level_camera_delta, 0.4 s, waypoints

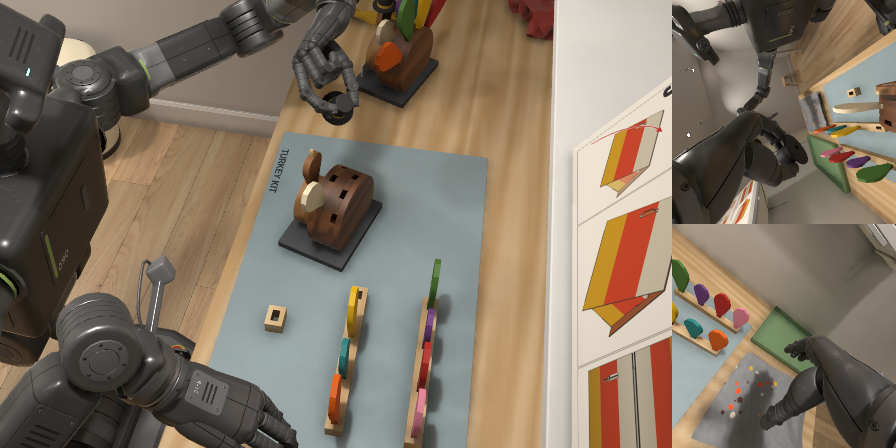R -110 781 325, 0 100 0, 98 0 -19, 96, tips 15 -12 123, 21 106 124, 4 106 125, -13 107 122, -28 104 102. L 6 727 804, 45 53 -72, 85 -1 52, 25, tips 18 -25 125, 22 -66 125, 5 -64 125, -10 -40 66, -21 -39 59. Base. Camera 1073, 0 78 62, 100 0 0

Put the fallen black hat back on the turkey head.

R500500501 L466526542474516480485t500492499i500504499m500504498r500500500l500500500 B500500500
